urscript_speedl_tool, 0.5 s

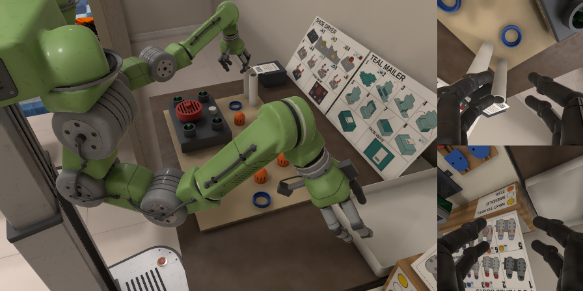R 226 525 392, 56 82 -11, 18 1 98, 60, tips 18 -38 147, 18 38 147, -18 38 147, -18 -38 147. L 32 632 1243, 10 95 30, -94 -1 35, 45, tips 18 30 147, 18 -31 147, -18 -30 147, -18 30 147. Base. Camera 839, -4 65 76, 100 6 0

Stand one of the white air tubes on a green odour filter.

speedl(in_tool([0.000, 0.000, 0.000, 0.00, 0.00, 0.00]), a=5) # right
rq_move(133) # right
set_thumb([0.000, 0.000, 0.000]) # right
set_index([0.000, 0.000, 0.000]) # right
set_middle([0.000, 0.000, 0.000]) # right
set_ring([0.000, 0.000, 0.000]) # right
speedl(in_tool([-0.041, -0.122, 0.055, 0.00, 0.12, 0.00]), a=5) # left
rq_move(164) # left
set_thumb([0.000, 0.000, 0.000]) # left
set_index([0.000, 0.000, 0.000]) # left
set_middle([0.000, 0.000, 0.000]) # left
set_ring([0.000, 0.000, 0.000]) # left
set_base([0.000, 0.000, 0.000])
